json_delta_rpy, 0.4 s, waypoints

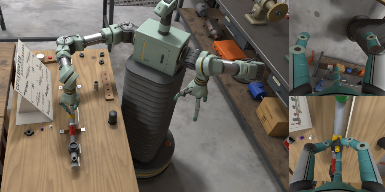R 556 -247 982, 0 0 -100, -26 97 -1, 28, tips 0 -21 146, 22 7 146, -15 16 146. L 381 327 1215, 0 0 -100, 0 -100 0, 142, tips 0 82 147, 71 -41 147, -71 -41 147. Base. Camera 1352 435 2154, -67 -24 -70, -45 88 13

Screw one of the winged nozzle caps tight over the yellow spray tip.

{"right": {"position": {"x": -0.8, "y": 0.6, "z": 1.6}, "rotation": {"roll": 0.0, "pitch": 0.1, "yaw": -0.7}, "grip": 0.24, "thumb": {"thumb_x": 0.0, "thumb_y": -3.1, "thumb_z": 0.2}, "index": {"index_x": 2.5, "index_y": 1.5, "index_z": 0.0}, "middle": {"middle_x": -3.0, "middle_y": 2.1, "middle_z": 0.2}}, "left": {"position": {"x": -0.1, "y": 0.1, "z": -0.1}}, "base": {"forward": 0.2, "left": 0.1, "turn_left": 0.0}}
